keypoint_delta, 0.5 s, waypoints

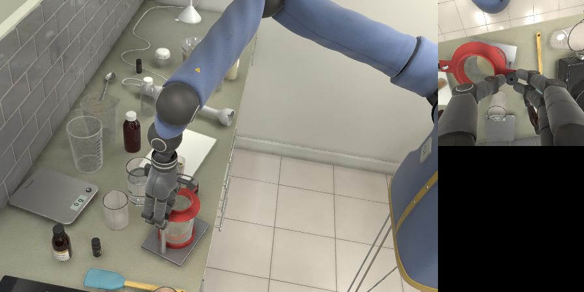R -64 944 796, -1 100 -1, -39 -1 -92, 16, tips 0 -21 175, 15 19 177, -15 16 177. Base. Camera 2022, 6 66 75, 100 -8 0

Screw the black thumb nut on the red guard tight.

R503505499502499479498500521t500505499i500495498m500496499 B500500500
